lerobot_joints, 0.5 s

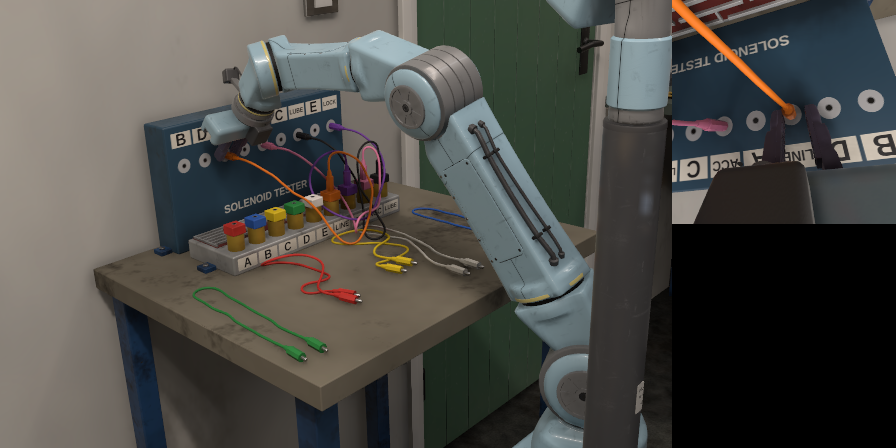R joints -21 27 -25 71 1 53 160, 714 51 160, 63 1 -78, -1 100 1, 22. Torso joints 296. Camera -374 836 504, 69 -64 -34, -70 -72 -5
{"j1.pos": -20.6, "j2.pos": 26.8, "j3.pos": -25.4, "j4.pos": 71.3, "j5.pos": 1.4, "j6.pos": 53.0, "j7.pos": 160.3, "grip.pos": 30, "t1.pos": 296.0}

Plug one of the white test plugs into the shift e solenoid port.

{"j1.pos": -19.0, "j2.pos": 20.9, "j3.pos": -23.1, "j4.pos": 71.8, "j5.pos": -4.6, "j6.pos": 65.2, "j7.pos": 144.6, "grip.pos": 30, "t1.pos": 295.9}
